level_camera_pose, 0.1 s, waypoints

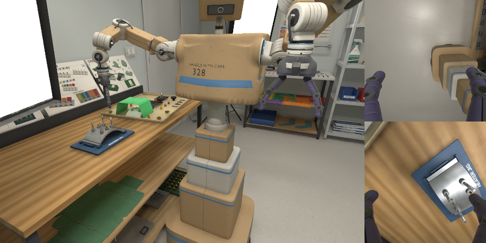R -400 321 1066, 0 100 -1, 41 -1 -91, 126, tips 0 -82 141, 0 78 143. L 303 199 569, 0 100 0, -89 0 45, 126, tips 0 75 146, 0 -74 147. Base. Camera 485, -1 38 93, 100 2 0
R400580516500600499541499409126t500500500i500500500 L576550392500600500411500545126t500500500i500500500 B500500500

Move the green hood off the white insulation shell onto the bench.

R401580536500600500496500400126t500498500i500505499
